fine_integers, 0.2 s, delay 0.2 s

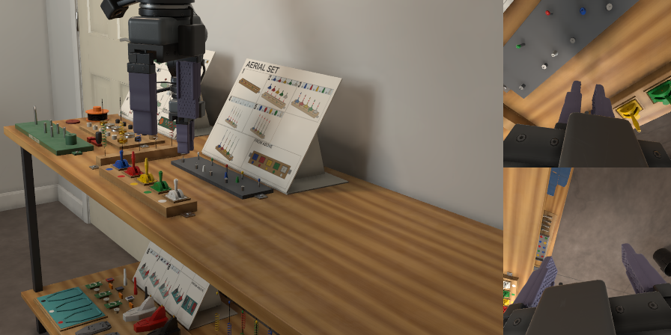R 522 -226 1100, 0 0 -100, 0 -100 0, 94. L 188 416 868, 0 0 -100, 15 -99 0, 19. Base. Camera 928 -904 1268, -38 88 -29, 92 40 2
52249,-22572,109968,-31412,-1,-4,9400,18778,41559,86832,-31305,-2431,-26,1906,0,0,0

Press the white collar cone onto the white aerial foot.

52244,-22601,109967,-31416,-2,-1,9400,20922,47805,84204,-31289,-2452,-45,1906,-2,-2,-1
